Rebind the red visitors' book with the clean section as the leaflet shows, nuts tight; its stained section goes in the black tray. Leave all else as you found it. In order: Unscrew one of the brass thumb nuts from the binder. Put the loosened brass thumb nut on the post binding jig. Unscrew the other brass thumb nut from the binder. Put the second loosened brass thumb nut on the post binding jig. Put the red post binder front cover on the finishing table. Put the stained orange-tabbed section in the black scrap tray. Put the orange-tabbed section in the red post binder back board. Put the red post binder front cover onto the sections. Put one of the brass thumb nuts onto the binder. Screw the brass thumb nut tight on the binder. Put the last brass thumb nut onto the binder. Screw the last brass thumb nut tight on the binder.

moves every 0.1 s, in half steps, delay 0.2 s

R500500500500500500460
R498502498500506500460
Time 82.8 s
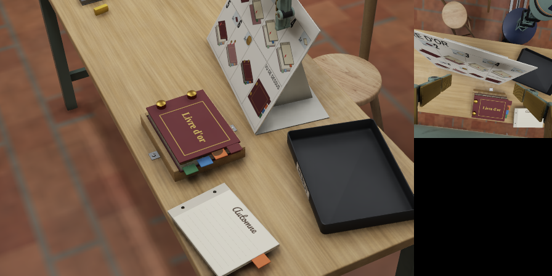C543 R517714591500600500543500410176e610559571

R491506498500518500460
R482510493500534500460
R476514491500548500460
R471518490500558500460
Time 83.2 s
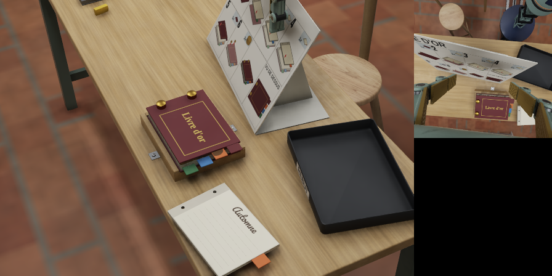C543 R516715591500600500537500407156e609560571

R467522490500564500460
R467522488500564502460
R467520486500564502460
R469520488500564502466
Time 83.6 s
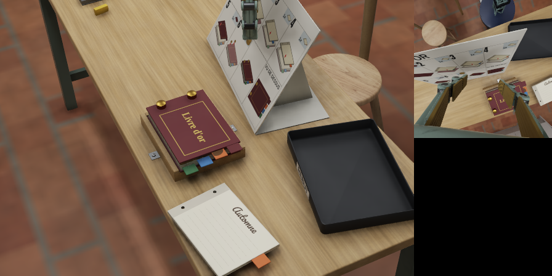C543 R510718589501600500495500400099e603564571

R469520490500566502500
R467520488500566502500
R467520488498564502500
R467522488498564502500
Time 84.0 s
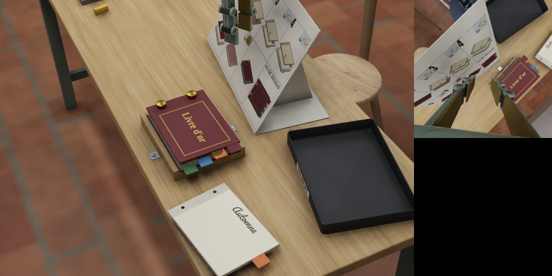C543 R502723585501600500442501419050e596569570

R467520488500564502500
R467520486500566502500
R469520488500566502500
R467520490500564502500
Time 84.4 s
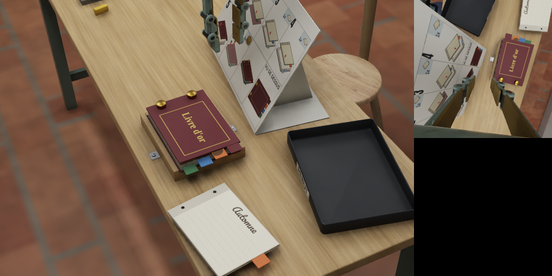C543 R496727583501600500413501451050e590574569

R469520488500564502500
R467522488500566502500
R467520488501566504500
R467520488501564504500
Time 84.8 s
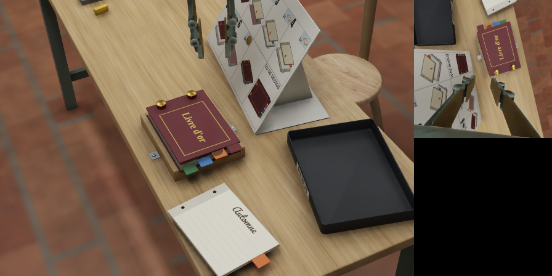C543 R489732581501600500400501499050e584580568

R469520488500564502500
R469520488500564502500
R467520488500564502500
R472522491498556502500
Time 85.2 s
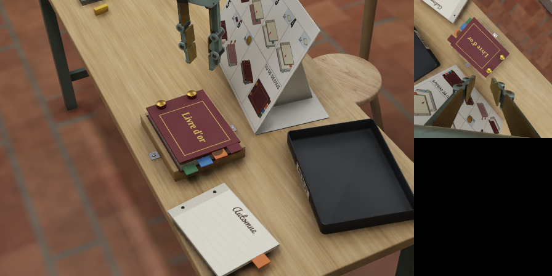C543 R482736578501600500412501548050e578585566

R476528493498548502500
R482536493500536502500
R489546494500522502500
R494548499500512502500
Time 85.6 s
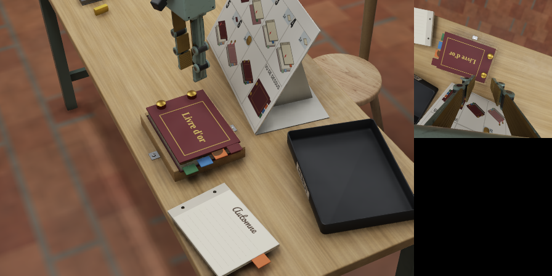C543 R475741576501600500441501581050e572591566

R498532500
R502516500
hold
R500500500500500502500
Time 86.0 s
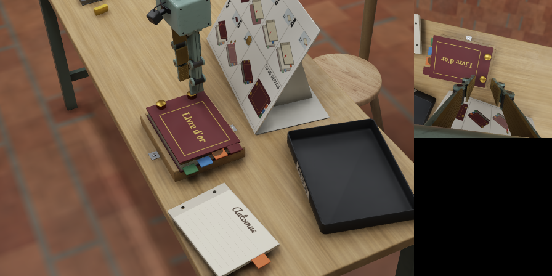C543 R474751575501600500451501587050e568597566

hold
R500500500500500500486
R500502500500504500500
R500506500500510500500
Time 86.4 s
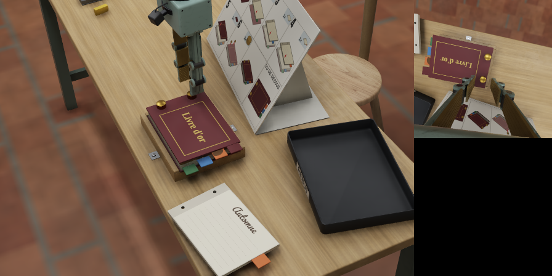C543 R474751575500600500451500587050e568596566

R500512500500520500500
R500518500500530500500
R500520500500534500500
R500520500500532502500
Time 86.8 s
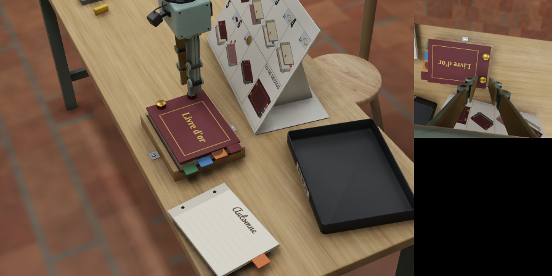C543 R474752575500600500459500591036e568597566

R500518500500526502500
R500514500500520500500
R500512500500514500500
R500508500500508500500
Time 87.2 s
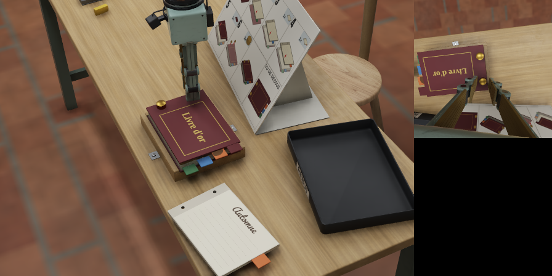C543 R474757575500600500483500599036e566599566

hold
R500500500
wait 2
R500500500500500500473
hold
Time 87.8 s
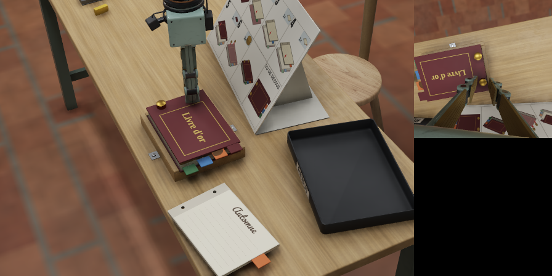C543 R474758575500600500488500599036e566600566

hold
hold
hold
hold
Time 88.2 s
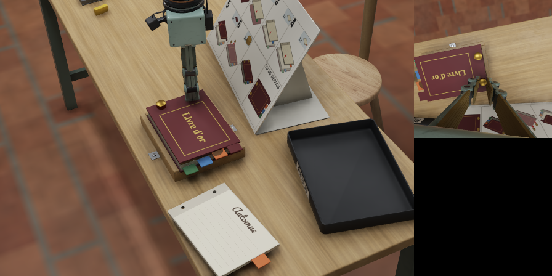C543 R474758575500600500488500599022e566600566

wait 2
R500500500500466500500
R500500500500432500500
R500500500500420500500
R500500500500418500500
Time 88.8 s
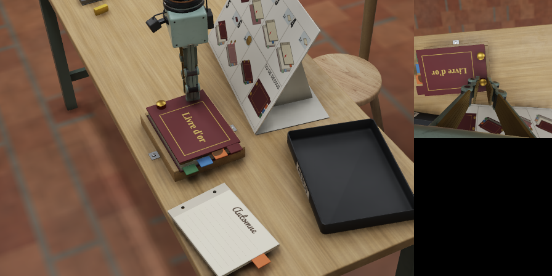C543 R474758575500600500471500596021e566600566

R500500500500418500500
R500500500500420500500
R500500500500420500500
R500500500500420500500
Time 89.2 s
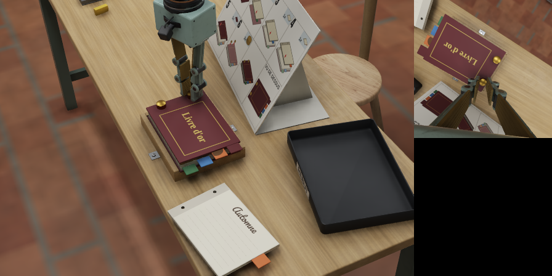C543 R474758575500600500420500560021e566600566

R500500500500420500500
R500500500500420500500
R500500500500418500500
R500500500500418500500
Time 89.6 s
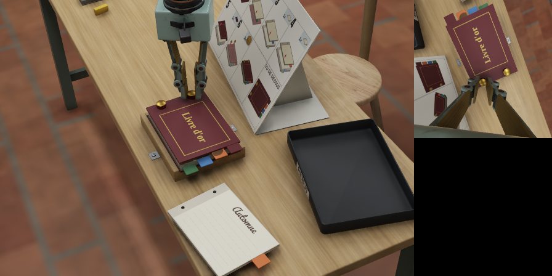C543 R474758575500600500400500503021e566600566

R500500500500420500500
R500500500500420500500
R500500500500420500500
R500500500500420500500
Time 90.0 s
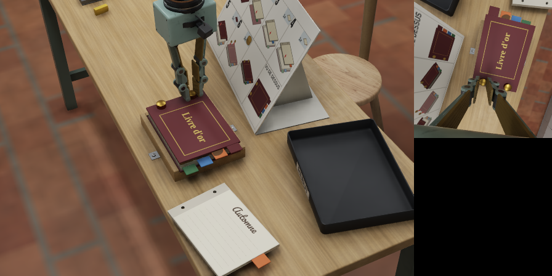C543 R474758575500600500417500444021e566600566

R500500500500418500500
R500500500500418500500
R500500500500420500500
R500500500500420500500
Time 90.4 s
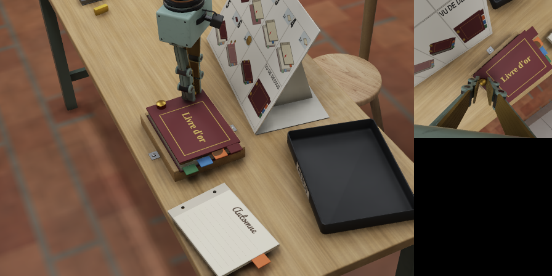C543 R474758575500600500467500406021e566600566

R500500500500420500500
R500500500500420500500
R500500500500420500500
R500500500500418500500
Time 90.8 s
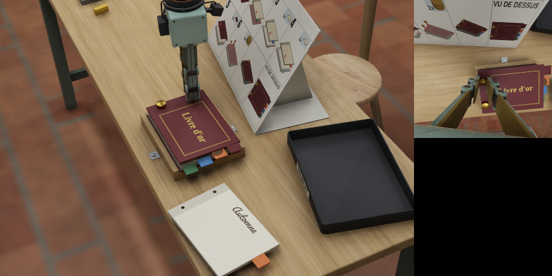C543 R474758575500600500527500404021e566600566

R500500500500418500500
R500500500500420500500
R500500500500420500500
R500500500500420500500
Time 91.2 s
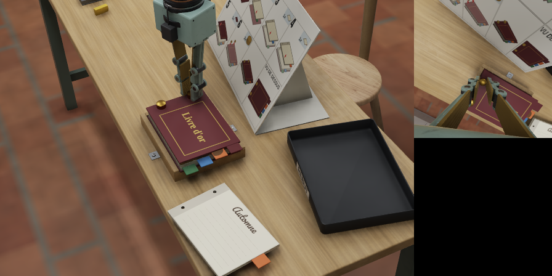C543 R474758575500600500579500438021e566600566

R500500500500420500500
R500500500500418500500
R500500500500418500500
R500500500500420500500
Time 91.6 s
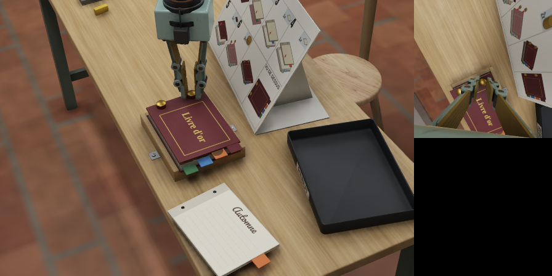C543 R474758575500600500600500496021e566600566

R500500500500420500500
R500500500500420500500
R500500500500420500500
R500500500500420500500
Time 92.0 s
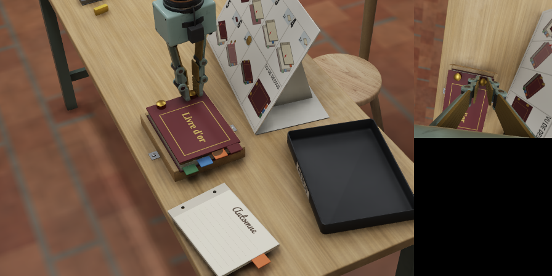C543 R474758575500600500583500555021e566600566

R500500500500418500500
R500500500500438500500
R500500500500472500500
hold
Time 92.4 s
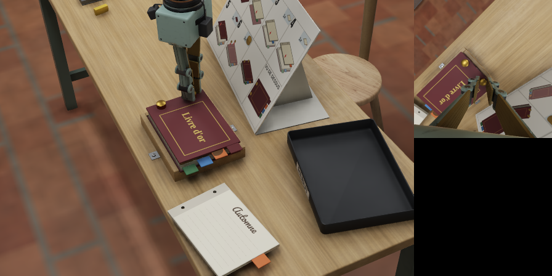C543 R474758575500600500537500593021e566600566

hold
R500500500500500500511
hold
hold
hold
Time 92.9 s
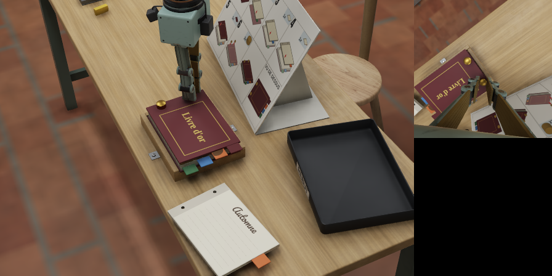C543 R474758575500600500531500595021e566600566

R500500500500506500500
R500500500500534500500
R500500500500566500500
R500500500500580500500
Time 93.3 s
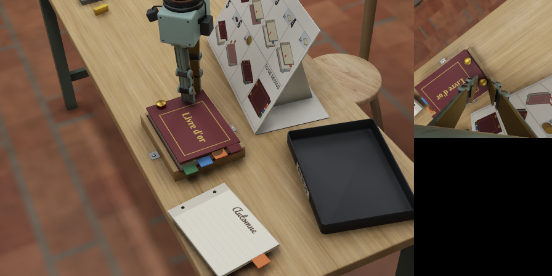C543 R474758575500600500532500595033e566600566

R500502500500582500500
R500500500500580500500
R500500500500580500500
R500500500500580500500
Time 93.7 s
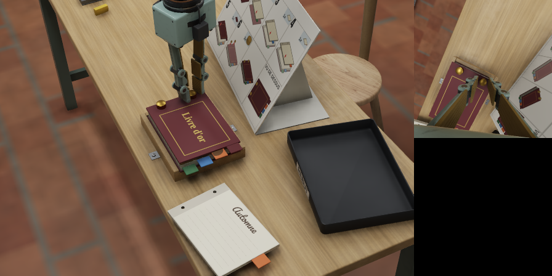C543 R474758575500600500572500569033e566600566

R500500500500580500500
R500500500500582500500
R500500500500582500500
R500500500500580500500
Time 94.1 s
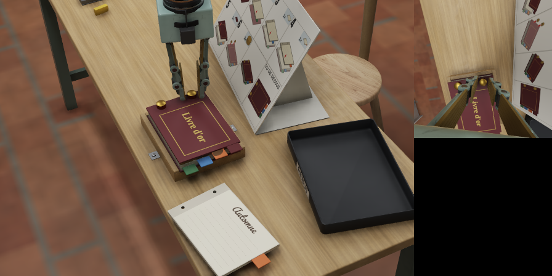C543 R474758575500600500600500506033e566600566

R500500500500580500500
R500500500500580500500
R500500500500580500500
R500500500500580500500
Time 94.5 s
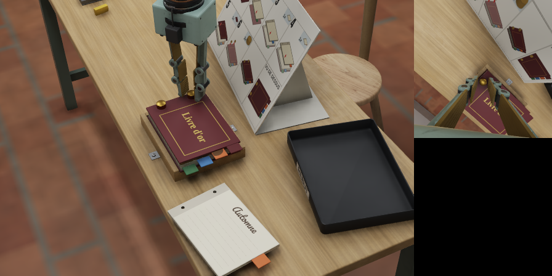C543 R474758575500600500584500446033e566600566

R500500500500580500500
R500502500500580500500
R500500500500580500500
R500500500500582500500
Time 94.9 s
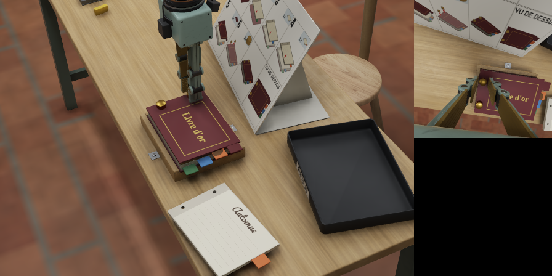C543 R474758575500600500537500407033e566600566

R500500500500582500500
R500500500500580500500
R500500500500580500500
R500500500500580500500
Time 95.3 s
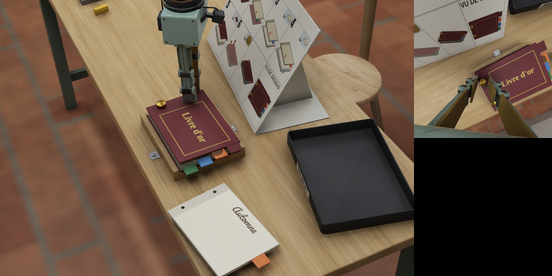C543 R474758575500600500483500401033e566600566

R500500500500580500500
R500500500500580500500
R500500500500580500500
R500500500498580500500
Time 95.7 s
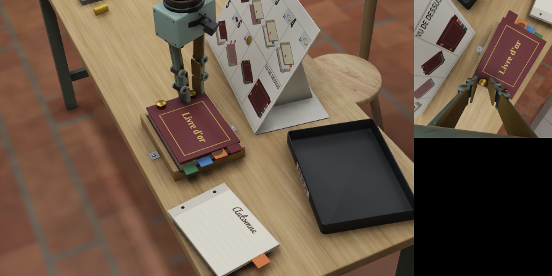C543 R474758575500600500423500436033e566600566

R500500500498580500500
R500500500500580500500
R500500500500582500500
R500500500500582500500
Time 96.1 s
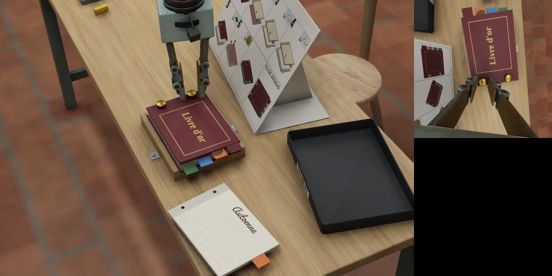C543 R474758575500600500401500485033e566600566

R500500500500580500500
R500500498500580500500
R500500500500580500500
R500500500500580500500
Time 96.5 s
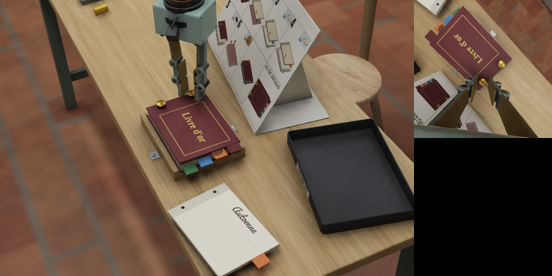C543 R474758575500600500411500546033e566600566

R500500500500580500500
R500500500500580500500
R500500500500562500500
R500500500500528500500
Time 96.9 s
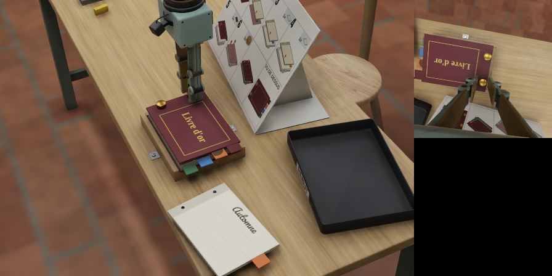C543 R474758575500600500462500592033e566600566

R500500500500506500500
hold
hold
R500500500500500500477
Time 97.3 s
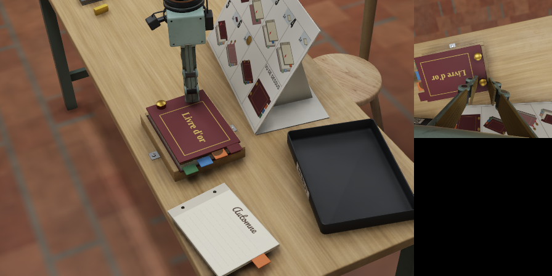C543 R474758575500600500489500599033e566600566

hold
hold
hold
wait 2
R500500500500480500500
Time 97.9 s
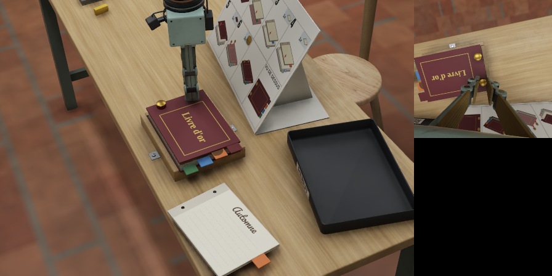C543 R474758575500600500489500599022e566600566

R500500500500448500500
R500500500500426500500
R500500500500420500500
R500500500500418500500
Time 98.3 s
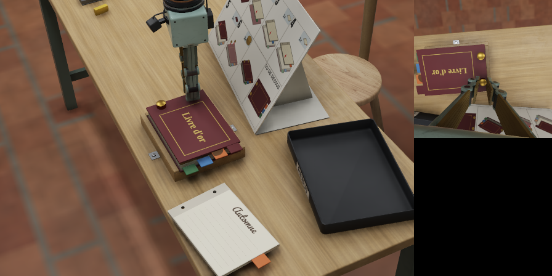C543 R474758575500600500471500596022e566600566

R500500500500418500500
R500500500500420500500
R500500500500420500500
R500500500500420500500
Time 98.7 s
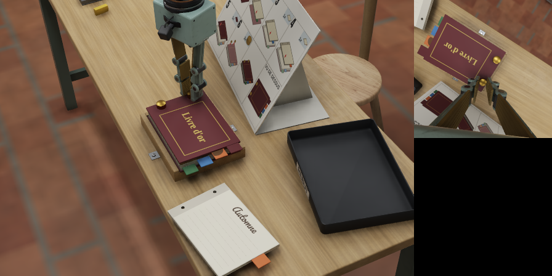C543 R474758575500600500420500560022e566600566

R500500500500420500500
R500500500500420500500
R500500500500418500500
R500500500500418500500
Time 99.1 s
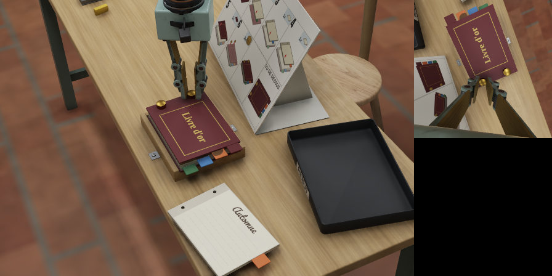C543 R474758575500600500400500503022e566600566

R500500500500420500500
R500500500500420500500
R500500500500420500500
R500500500500420500500
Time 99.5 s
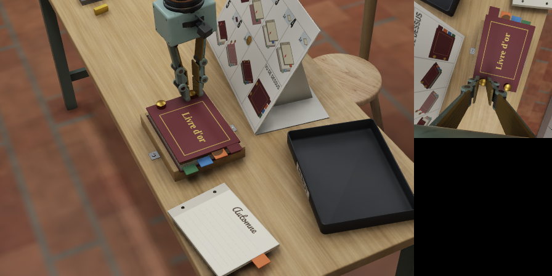C543 R474758575500600500417500444022e566600566

R500500500500418500500
R500500500500418500500
R500500500500420500500
R500500500500420500500
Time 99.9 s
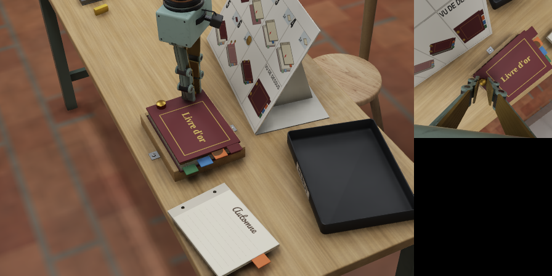C543 R474758575500600500466500406022e566600566

R500500500500420500500
R500500500500420500500
R500500500500418500500
R500500500500418500500
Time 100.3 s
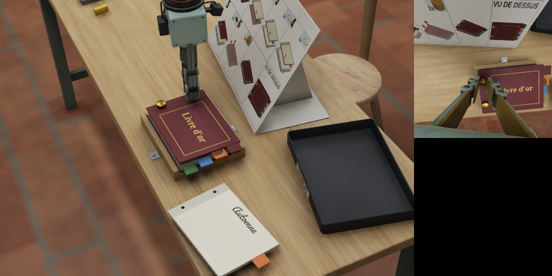C543 R474758575500600500520500402022e566600566

R500500500500420500500
R500500500500420500500
R500500500500420500500
R500500500500420500500
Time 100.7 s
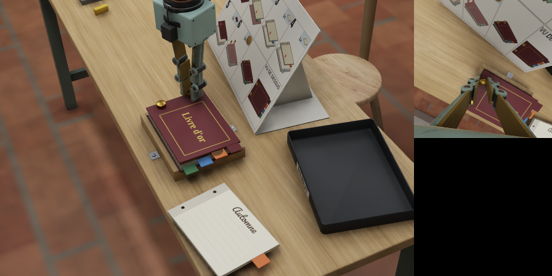C543 R474758575500600500579500438022e566600566

R500500500500420500500
R500500500500420500500
R500500500500418500500
R500500500500418500500
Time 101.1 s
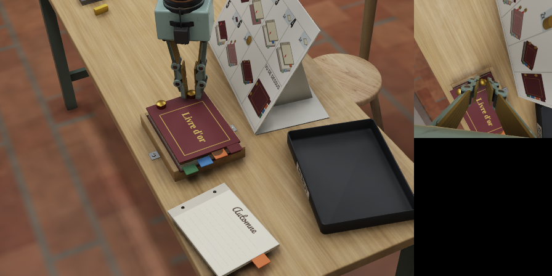C543 R474758575500600500600500496022e566600566

R500500500500420500500
R500500500500420500500
R500500500500420500500
R500500500500420500500
